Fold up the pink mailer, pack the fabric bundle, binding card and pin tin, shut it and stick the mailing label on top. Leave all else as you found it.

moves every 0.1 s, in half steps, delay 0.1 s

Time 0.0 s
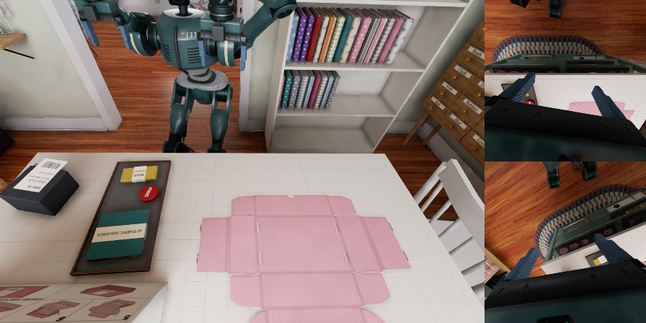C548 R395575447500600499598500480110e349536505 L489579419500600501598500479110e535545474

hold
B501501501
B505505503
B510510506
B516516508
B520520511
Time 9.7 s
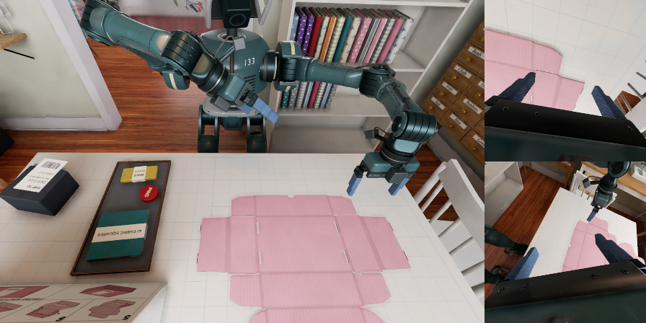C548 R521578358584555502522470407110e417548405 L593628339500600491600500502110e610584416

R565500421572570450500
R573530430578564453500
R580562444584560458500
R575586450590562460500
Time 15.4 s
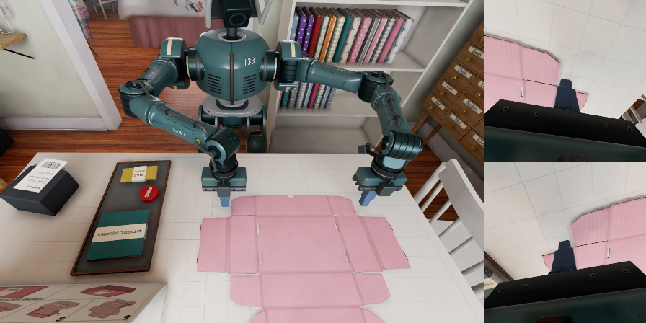C548 R493641336500600491600500502000e431588385 L594643338500600491600500502000e611591417

R501526498 L498528499
R500520500 L498522499
R500514500 L500514500
R500510500503500500500
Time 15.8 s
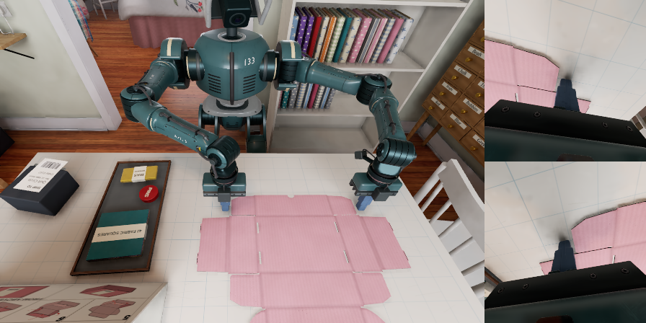C548 R493645336501600490600500502000e431590385 L594647338500600491600500502000e611592416

hold
hold
R510506500e510494500 L490508500
R520500501 L480500499e495490496
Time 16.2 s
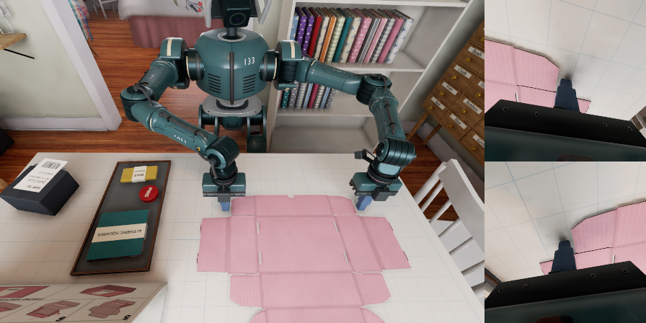C548 R493645336501600491600499502000e432590385 L594647338500600491600500502000e611593416

R521488499 L478490498e495488496
R513476500 L486478499
R512464502 L487466500
R517460501 L482460500
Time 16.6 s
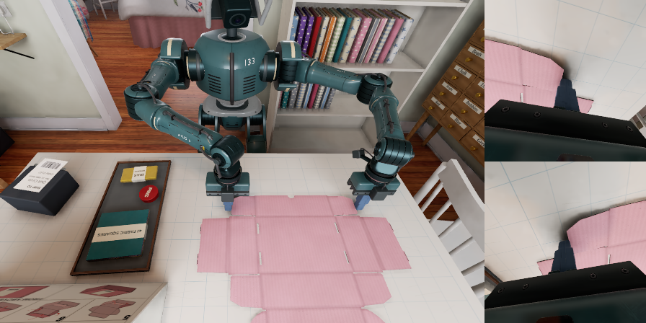C548 R495642336500600492600500502000e435587385 L592645338501600491600499502000e611590416

R526458500 L473456498
R534456502 L463456498
R547458503501498493500 L453460497499502507500
R556466502500498487500 L444466498500502513500
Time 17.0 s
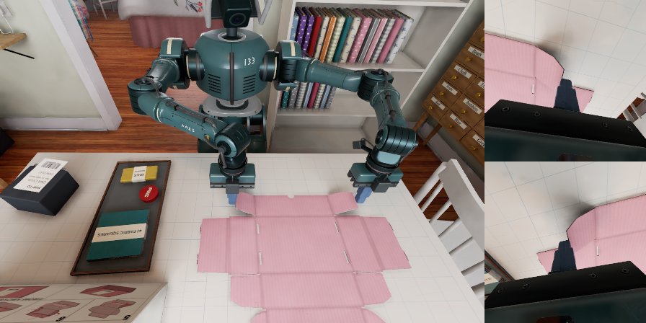C548 R500633336500600492600500502000e441583386 L587635338501600491600499502000e609587414

R564478501499498479500 L436478499501502521500
R567486501500498472500 L432490498500502528500
R561498501501498467500 L437504498500504531500e498510496
R556508502500498469500 L443514497500504531500e502512501
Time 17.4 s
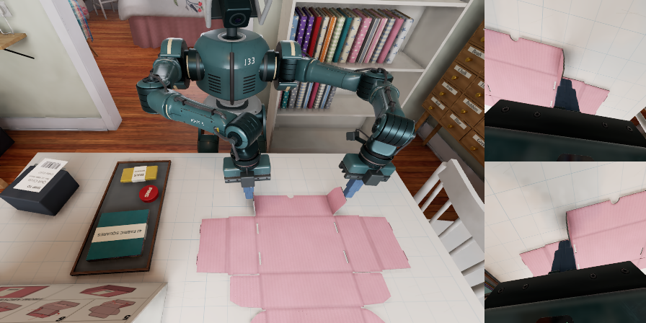C548 R513628337517598492599483504000e444585386 L574630338484598491599516501000e608587413

R548516501500498472500 L450524498500502528500
R546522501502498476500e497524497 L457532498500502526500
R538532501501498486500e508520499 L464542499
R531540500 L472546500
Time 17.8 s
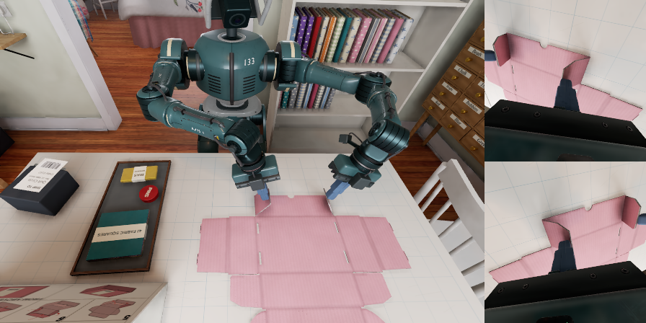C548 R523632337535593493593465505000e444590385 L563634338465593491594535499000e608591413

R524540499 L476540498499500502500
R516536500 L483534499
R510534500 L490532500
R504528501 L496528499
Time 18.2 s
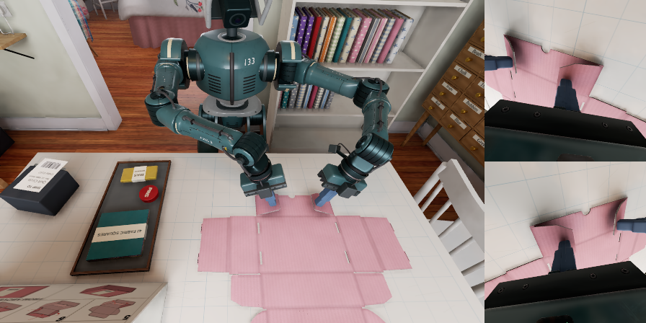C548 R528640337536593493593464505000e448595386 L559642337464593491593536499000e608595412

R500518500 L500518500
R500502500 L500504500
R498480499 L500482500501500498500
R497454500499500504500 L503456500501500496500
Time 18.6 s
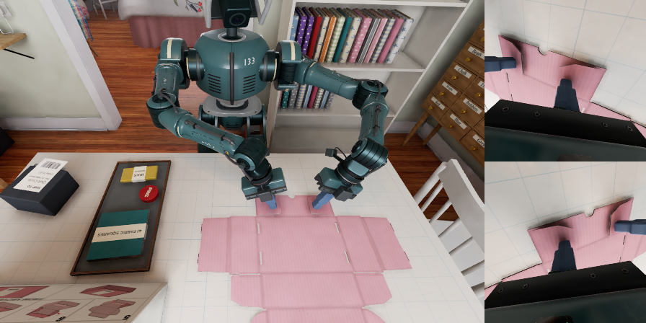C548 R528642337536593493593464505000e448595386 L559644338464593491593536499000e607595412

R496434499499500507500 L503434500501500493500
R497434500501500508500 L503430503499500492500
R497450497498502509500 L503436503498498490500
R496468499495502509540 L507440511496498489500e501466506
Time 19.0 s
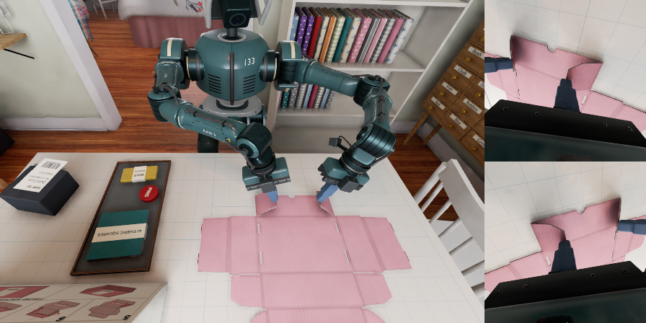C548 R527629337531595493595469505000e451587387 L559631338469595490595531499000e606589411

R494474498493502512540e512468507 L518446541493498486500e524468533
R491470498490502515540 L530452577491498482500e547478559
R487472503489504517540 L538466601491496482500e557490578
R481480505490504518533 L540480608493496484500e555500584
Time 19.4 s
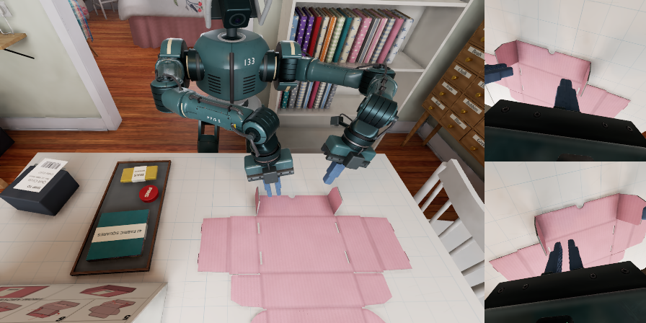C548 R526623337522597486598478505022e454581388 L564620349480597484598520499000e615584422

R472490503490502518500 L542486610493498484500e550506588
R468496505490502518500 L540486608493498484500
R464504506490504515500 L539486607493496484500
R464508506490504515500 L537486600494496485500
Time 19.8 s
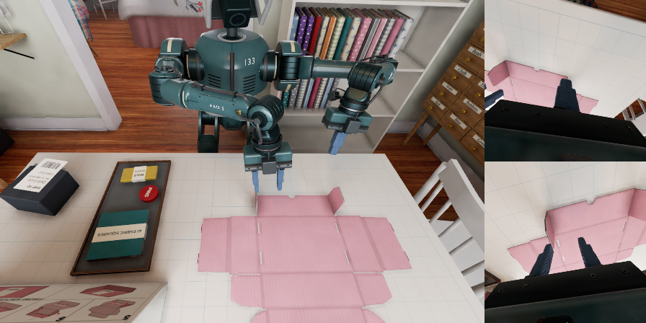C548 R520621338509597479600492504050e450577388 L573616372493597477600508501000e624586441

R471508507493502512500 L527490577496498489500
R483504504496500507500 L517494548498500493500
R492502501 L508498522
L502500507501500498500
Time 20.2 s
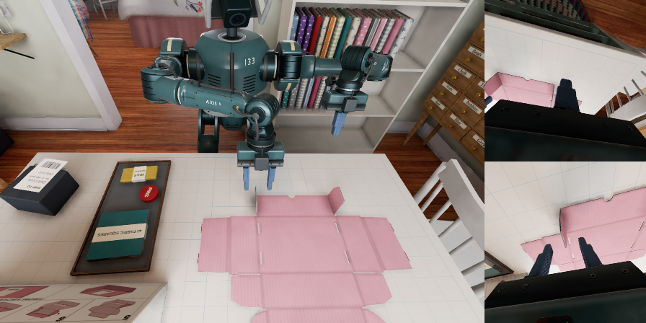C548 R515623339501597474600499503050e447576388 L578614386500596473600500502000e627589451

hold
hold
R500508500
R502520501500500500470
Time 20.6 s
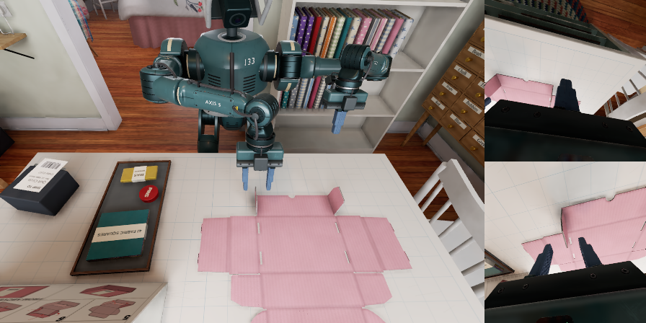C548 R514623339501597474600499503050e447577388 L578614387501597474600500502000e627589451

R502534501
R502546501
R502548501499502502500
R503544500
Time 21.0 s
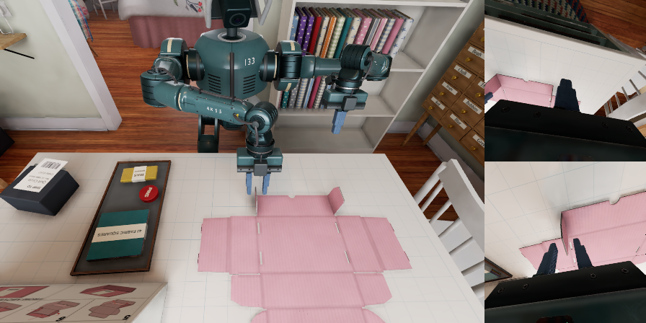C548 R515631339501597474600500502023e447581387 L578614387501597474600500502000e627589451

R502532501
R500518500500500500480
R500508500
hold
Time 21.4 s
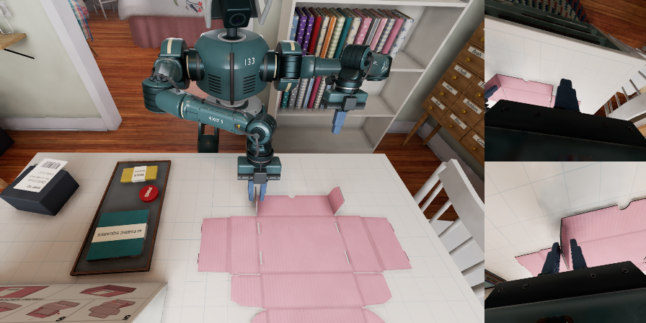C548 R515637339500596474600500502012e447583387 L578614387501597474600500502000e627589451

hold
hold
hold
R498496509
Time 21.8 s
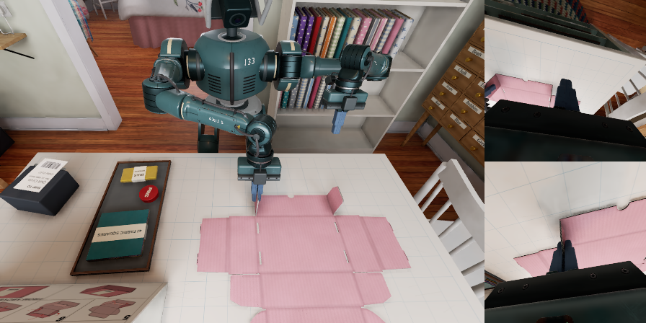C548 R515637339500596474600500502002e447583387 L578614387501597474600500502000e627589451

R493494518e487488500
R489494530500498500500e477486499
R487498538e469488500
R483500548e463488501
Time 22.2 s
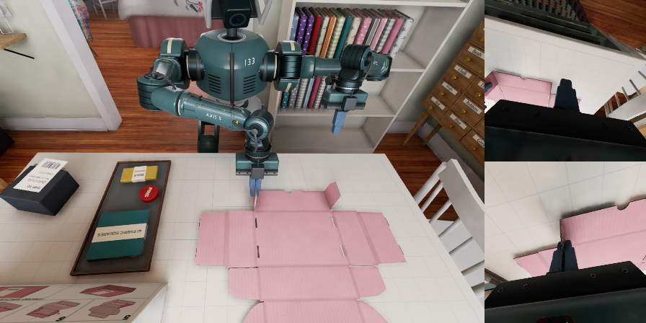C548 R513636345501596474600500502002e442581387 L578614387501597474600500502000e627589451

R479498557502498501500e460488501
R474498569e456486503
R473500576501496498500e455486504
R472500581
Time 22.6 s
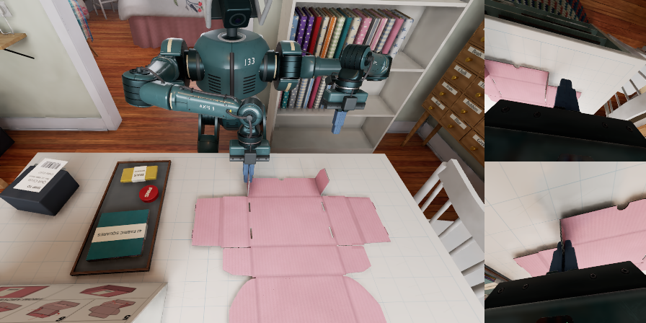C548 R508636359501596474600500504002e433578387 L578614387501597474600500502000e627589451

R472498578
R476500571502498501500
R479500563502496501500
R481500554
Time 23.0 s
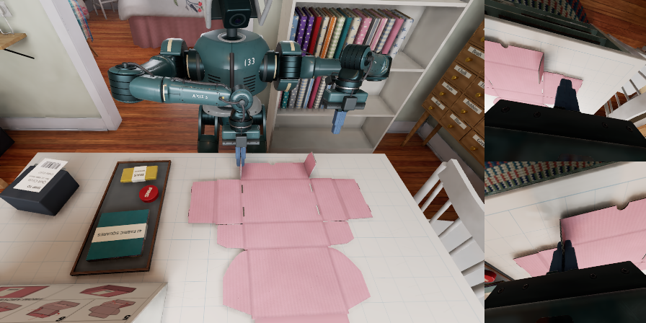C548 R502636376502597474600500506002e426576388 L578614387501597474600500502000e627589451

R484500544
R489502532
R492504522
R495504512500498500500
